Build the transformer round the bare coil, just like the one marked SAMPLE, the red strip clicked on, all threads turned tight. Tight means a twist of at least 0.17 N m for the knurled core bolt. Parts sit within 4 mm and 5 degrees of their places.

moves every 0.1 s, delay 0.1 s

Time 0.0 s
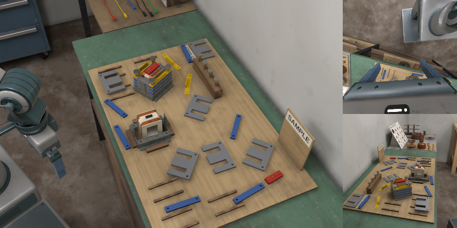C549 R427696387500600500431500572110e340632402

hold
B504500496
B515500485
B530499469
B544498453
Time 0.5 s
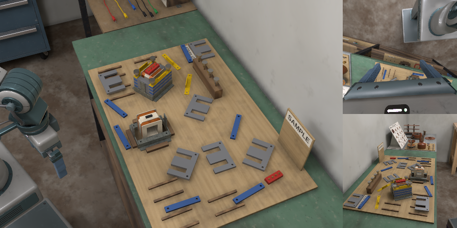C549 R429696388500600500434500575110e344632406

B554497443
R500500499 B561496437
B564496435
B563496436
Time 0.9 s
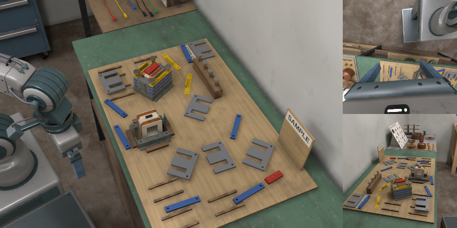C549 R444696388500600500448500585110e362632421

B557497443
B547498452
B534499466
R499500500 B519499481
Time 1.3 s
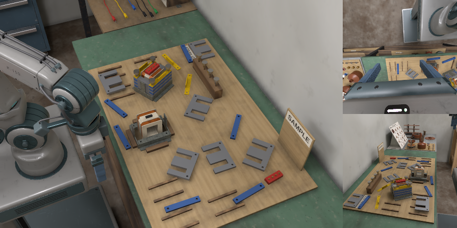C549 R456696387499600500460500592110e379632431

hold
R499500500
hold
hold
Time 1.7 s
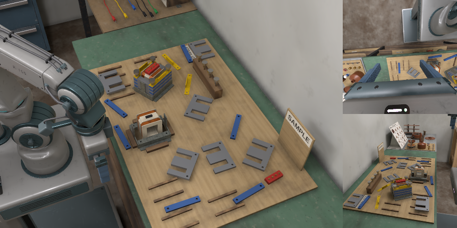C549 R457696387499600500461500592110e381632431

hold
hold
R501493500
R503488501500500500460
R510498503500500500460
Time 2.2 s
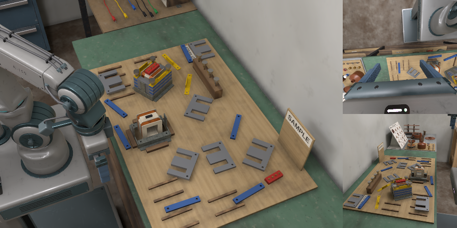C549 R457694387499600500461500592108e381632431

R519515506500501500460
R531534510500501500462
R539545512500501500500
R544552513500501500500
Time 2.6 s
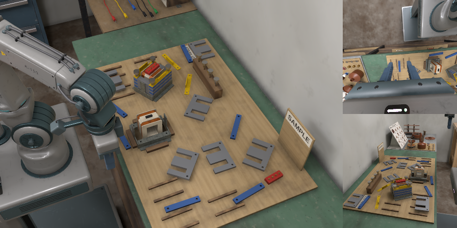C549 R466702389499600500462500592032e392631432

R545553514
R545553514500501499500
R545553514500502499500
R545554513
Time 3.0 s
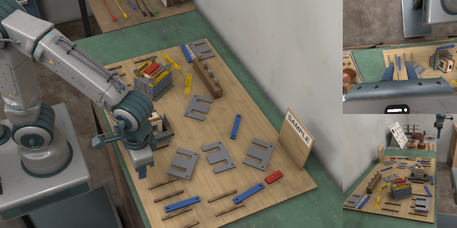C549 R484723395499600500463500593032e416632435

R545554513500502499500
R545553513
R545552513500501499500
R545552513500501499500
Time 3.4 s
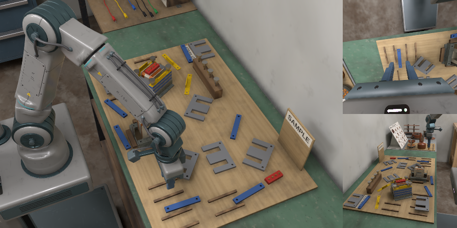C549 R502745400499600500465500594032e441640438

R543550513
R534539510500501499500
R523526506500501499500
R511512503
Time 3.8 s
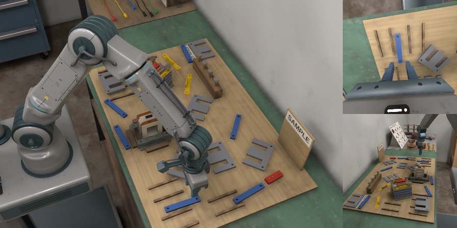C549 R518763405499600500466500594032e458651439

hold
hold
hold
hold
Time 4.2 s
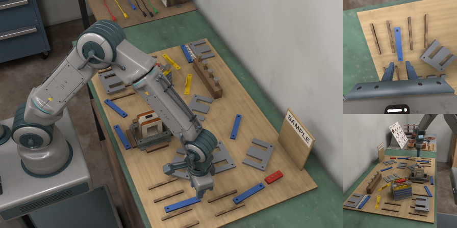C549 R519765406500600500466500594032e459651439

R503511501500499500500
R505522503
R505529503500499500500
R502527501
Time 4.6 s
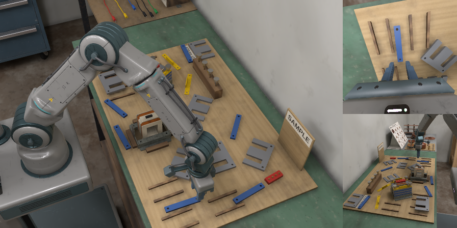C549 R521771406500600500465500594032e463655439

R499521500
R499516499
R500510500
R500506500
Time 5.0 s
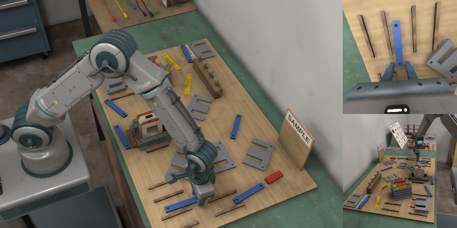C549 R521779406500600500465500594032e467658438

hold
hold
hold
R500502500500500500468
hold
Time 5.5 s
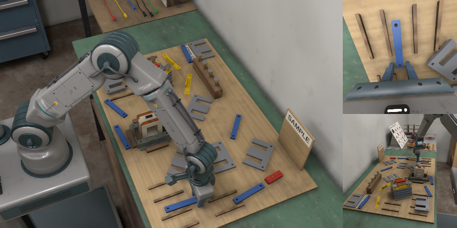C549 R521779406500600500465500594030e467658438

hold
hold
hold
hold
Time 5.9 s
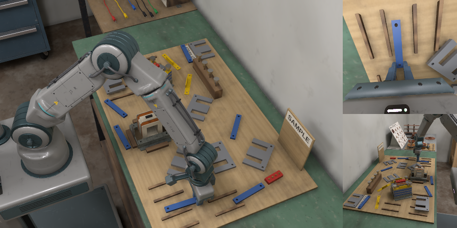C549 R521779406500600500465500594018e467658438

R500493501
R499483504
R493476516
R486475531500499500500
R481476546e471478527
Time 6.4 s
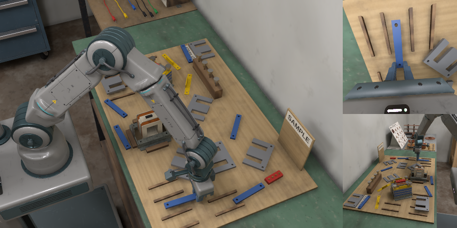C549 R519773410500600500465500594018e460652441

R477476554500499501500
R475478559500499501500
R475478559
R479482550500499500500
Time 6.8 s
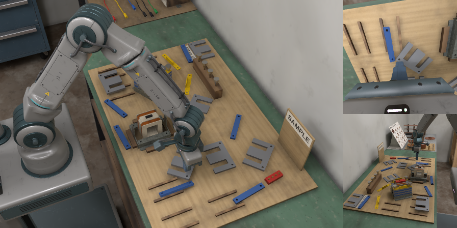C549 R510763432500600500464501593000e446644452

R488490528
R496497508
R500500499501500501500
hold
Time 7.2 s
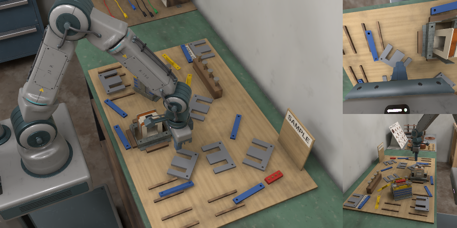C549 R506760442501600499463501593000e441641454

hold
R496502494
R491505486
R483510473
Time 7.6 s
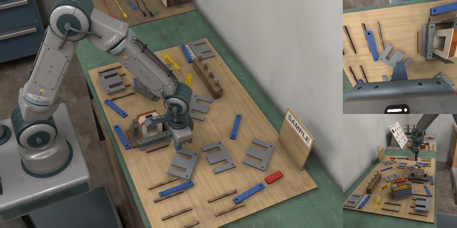C549 R504760441500600500463500593000e441641452

R477515463
R472517456500499500500
R470518454
R470518455
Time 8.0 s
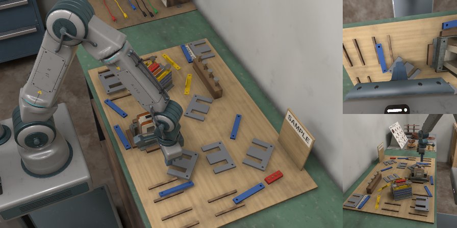C549 R495766426500600500462500593000e441640445

R473517458
R479512468
R487509479
R495512490
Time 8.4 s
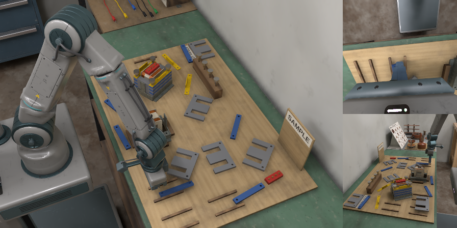C549 R485772411500600501462499593000e443641437

R500517497
R503515502
R505509503
R507504503
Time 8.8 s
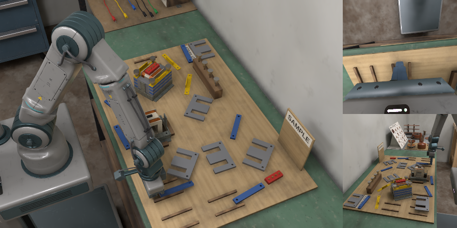C549 R485778409500600500462500593000e448644436

R509502504
R509500505
R508500507
R508500507
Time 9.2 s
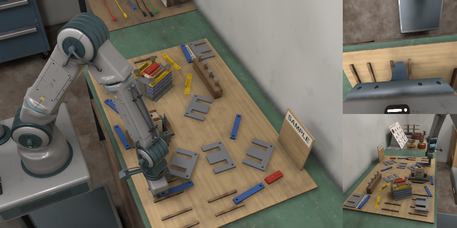C549 R489778411500600500462500592000e450645437

R508500508
R509500507
R509500507
R510500506
